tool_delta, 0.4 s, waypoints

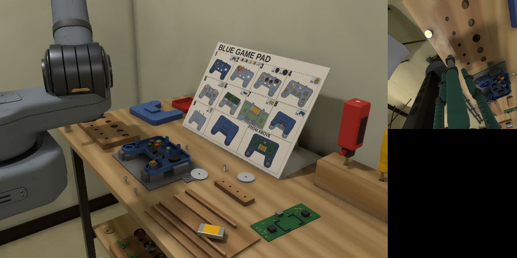R -328 399 993, -1 100 -1, 65 1 76, 51. Base. Camera 486, 0 41 91, 100 0 0

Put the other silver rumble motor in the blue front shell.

R606504517499500505500
